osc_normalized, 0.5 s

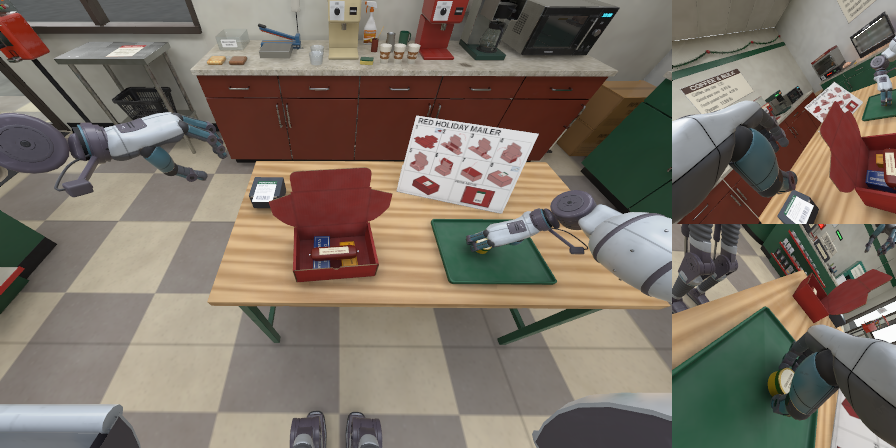R 573 -503 38, 29 2 -96, -8 100 -1, 41, tips 22 26 153, 30 88 155, 5 86 154. L 575 291 381, 36 -35 -86, -60 62 -50, 46, tips 22 -25 153, 30 -91 154, 6 -92 154. Base. Head 0 52. Camera 136 0 715, 62 0 -79, 0 -100 0

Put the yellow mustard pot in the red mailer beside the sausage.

[-0.005, 0.000, 0.279, 0.000, 0.001, 0.007, 0.56, 0.000, 0.000, 0.000, 0.000, 0.000, 0.000, 0.000, 0.000, 0.000, 0.000, 0.000, 0.000, 0.000, 0.000, 0.000, 0.21, 0.000, 0.000, 0.000, 0.000, 0.000, 0.000, 0.000, 0.000, 0.000, 0.000, 0.000, 0.000, 0.000, 0.000]
